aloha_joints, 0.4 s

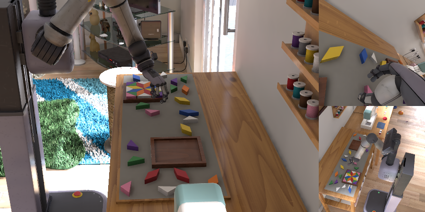R joints 145 -10 19 122 -81 -38 143, 446 -106 62, 0 0 -100, 66 -75 0, 37, tips 13 15 104, 20 64 105, 5 64 105, -8 34 56. Torso joints 716. Base. Camera 377 -1762 839, 4 90 -44, 100 -5 -1
[2.530, -0.171, 0.327, 2.127, -1.418, -0.663, 2.500, 0.46, 0.013, 0.015, 0.104, 0.020, 0.064, 0.105, 0.005, 0.064, 0.105, -0.008, 0.034, 0.056, 0.716, 0.000, 0.000, 0.000]

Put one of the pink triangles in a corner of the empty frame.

[2.580, -0.091, 0.251, 2.283, -1.988, -0.517, 2.643, 0.46, 0.013, 0.014, 0.104, 0.020, 0.064, 0.105, 0.005, 0.064, 0.105, -0.008, 0.034, 0.056, 0.716, 0.000, 0.000, 0.000]
